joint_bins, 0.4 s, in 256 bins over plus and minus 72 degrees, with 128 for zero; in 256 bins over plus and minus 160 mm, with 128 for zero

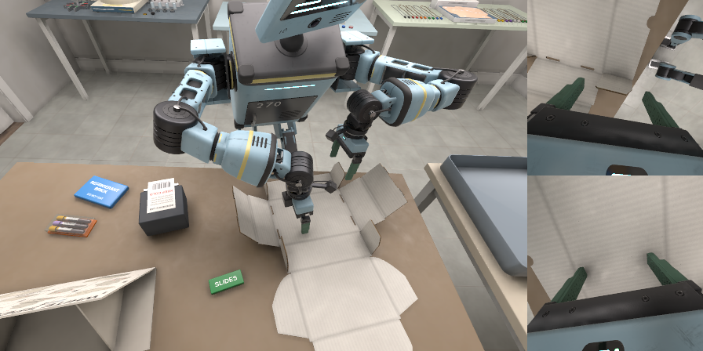R joints 131 22 -108 96 99 -67 -18, 514 -45 16, 0 14 -99, 100 -1 0, 108. L joints 130 41 -91 130 91 -85 -1, 403 125 86, 9 -7 -99, -100 0 -9, 104. Torso joints 309. Base. Camera 888 -257 667, -63 16 -76, 21 98 3

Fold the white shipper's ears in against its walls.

128 128 128 128 128 128 128 250 120 128 123 126 116 133 126 241 128 128 128 128
